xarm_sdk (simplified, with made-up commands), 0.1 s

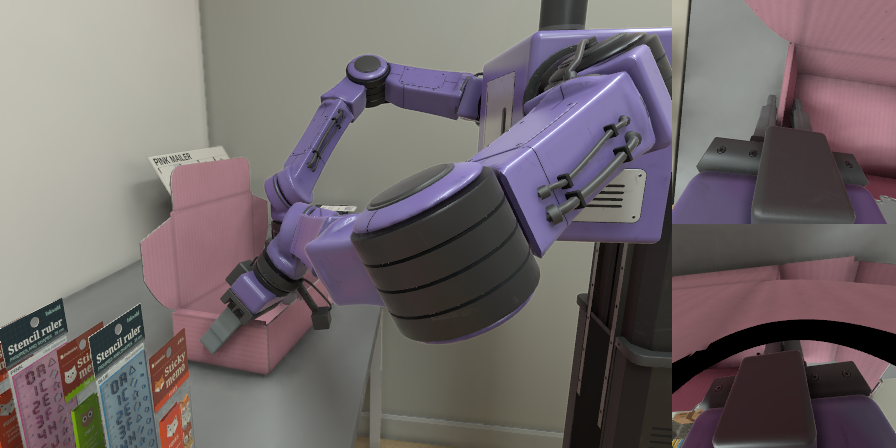R 473 -76 15, 1 2 -100, -9 -100 -2, 6. L 521 163 48, 66 0 -75, -17 -97 -15, 23. Base. Camera 267 735 358, 14 -96 -23, -99 -14 -1
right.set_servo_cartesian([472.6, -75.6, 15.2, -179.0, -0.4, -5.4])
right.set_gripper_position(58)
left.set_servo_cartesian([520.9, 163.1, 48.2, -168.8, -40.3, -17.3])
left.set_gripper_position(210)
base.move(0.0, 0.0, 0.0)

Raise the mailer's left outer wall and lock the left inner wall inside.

right.set_servo_cartesian([474.1, -78.1, 3.9, -179.9, 0.2, -5.1])
right.set_gripper_position(1)
left.set_servo_cartesian([533.7, 164.6, 36.0, -168.8, -40.3, -16.8])
left.set_gripper_position(196)
base.move(0.0, 0.0, 0.1)
